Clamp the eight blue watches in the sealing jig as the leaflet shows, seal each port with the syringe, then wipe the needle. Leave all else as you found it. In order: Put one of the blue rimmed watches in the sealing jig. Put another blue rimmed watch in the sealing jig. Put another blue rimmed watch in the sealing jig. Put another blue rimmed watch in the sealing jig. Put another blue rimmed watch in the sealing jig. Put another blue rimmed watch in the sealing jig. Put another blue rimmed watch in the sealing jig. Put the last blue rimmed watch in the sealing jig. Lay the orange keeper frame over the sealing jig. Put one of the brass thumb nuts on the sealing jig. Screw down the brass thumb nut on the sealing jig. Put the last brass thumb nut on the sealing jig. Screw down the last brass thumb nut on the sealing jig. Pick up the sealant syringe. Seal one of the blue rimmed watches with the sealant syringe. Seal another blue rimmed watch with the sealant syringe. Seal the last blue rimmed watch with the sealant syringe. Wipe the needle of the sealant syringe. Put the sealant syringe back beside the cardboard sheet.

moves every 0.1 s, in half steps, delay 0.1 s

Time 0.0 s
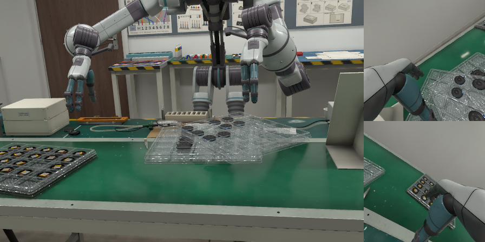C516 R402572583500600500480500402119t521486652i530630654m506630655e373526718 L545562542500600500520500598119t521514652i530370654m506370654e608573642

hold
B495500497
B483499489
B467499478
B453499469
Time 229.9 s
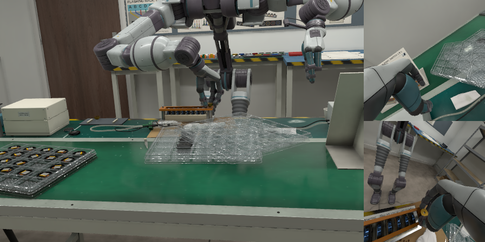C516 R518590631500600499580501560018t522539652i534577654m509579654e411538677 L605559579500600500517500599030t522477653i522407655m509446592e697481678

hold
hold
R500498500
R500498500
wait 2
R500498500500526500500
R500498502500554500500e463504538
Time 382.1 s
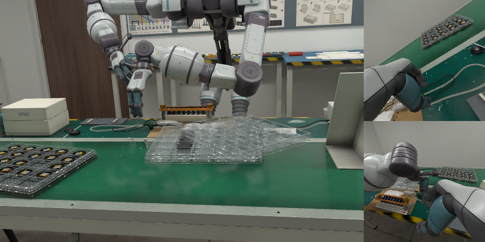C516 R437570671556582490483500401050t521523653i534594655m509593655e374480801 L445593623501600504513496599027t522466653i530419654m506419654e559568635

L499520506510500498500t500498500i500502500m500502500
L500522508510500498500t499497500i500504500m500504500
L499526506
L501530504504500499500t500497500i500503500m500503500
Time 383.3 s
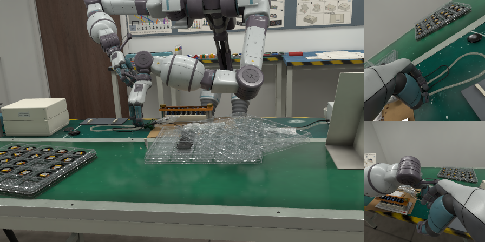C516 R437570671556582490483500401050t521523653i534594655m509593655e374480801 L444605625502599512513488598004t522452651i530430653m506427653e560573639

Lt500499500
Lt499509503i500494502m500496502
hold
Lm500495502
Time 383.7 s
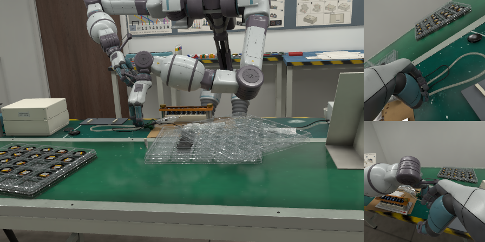C516 R437570671556582490483500401050t521523653i534594655m509593655e374480801 L444605625502599512513488598007t522455652i530428653m506427654e560573639

Li500498501
L502502500m500497501
hold
L500500500
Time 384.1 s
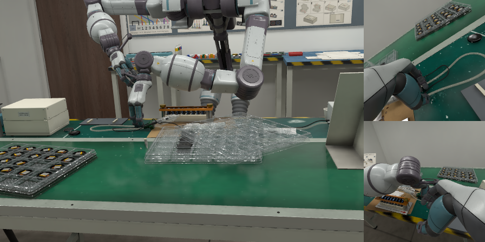C516 R437570671556582490483500401050t521523653i534594655m509593655e374480801 L444605626502599512513488598015t521459653i530424655m506424655e560573639

L500494500m499499501
L500482498t500501501i500499500m499498501
L499468496
L501454494t500503500i500497500m500496500
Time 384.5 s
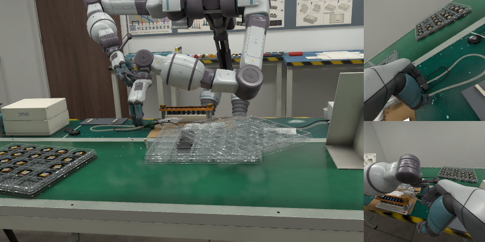C516 R437570671556582490483500401050t521523653i534594655m509593655e374480801 L444603625502599512513488598017t521460653i530424655m505422655e560573639

L502442489500504500500m500498500e496476478
L507442484498512502500m500500499
L517458476496526503500t500502500i500498500m500500499
L528476470496540503500t500502500
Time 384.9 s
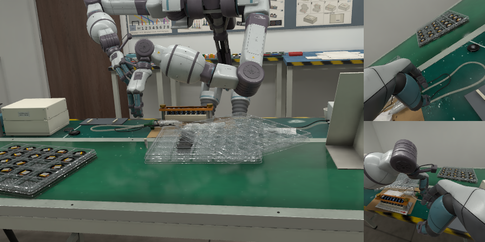C516 R437570671556582490483500401050t521523653i534594655m509593655e374480801 L445592623501599511519489598021t521462653i530421655m505420655e560569635

L535486464496550503500
L539494461497554505500t500502500i500499500e593474464
L541496461495554505500e597470466
L541494461495554505500i500499500m500499500
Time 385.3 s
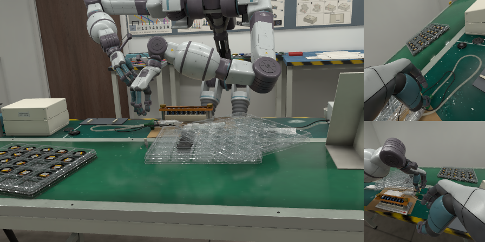C516 R437570671556582490483500401050t521523653i534594655m509593655e374480801 L452589615503600507552493585024t521465653i530420655m505420654e574564628

L539494463497554505500
L539494461497554507500t500501500i500499500
L539494461495554507500
L535496464497548505500
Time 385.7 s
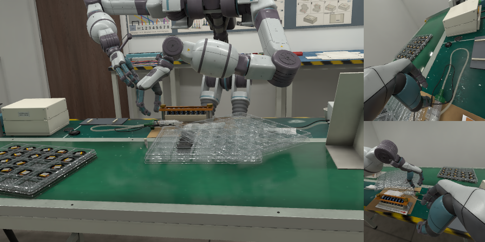C516 R437570671556582490483500401050t521523653i534594655m509593655e374480801 L460588607502600502581497559026t521465653i530419655m505419654e592557623

L527496472499536504500e549470488
L517498482501524504500
L509500492500512502500
hold
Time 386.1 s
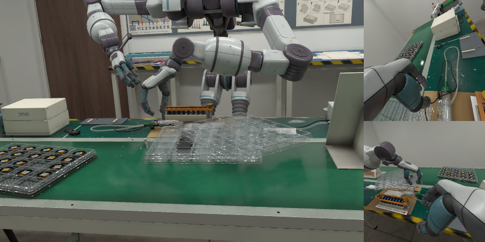C516 R437570671556582490483500401050t521523653i534594655m509593655e374480801 L465588602500600500592500538027t521466653i530419655m505419654e602552620

hold
L502508500t500499500i500501500m500501500
L504518499t500498500i500503500m500502500
L507528496i500502500m501500500
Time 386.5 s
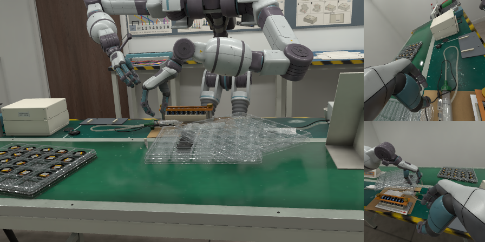C516 R437570671556582490483500401050t521523653i534594655m509593655e374480800 L466589602500600500592500538026t521465653i530419655m505419654e603552621

L507532496t501495499i500504499m501502500
L505534497t500497500i500502500m500502500
L502534500i500502500m500501500
L500528500t500495499i500504499m500502499
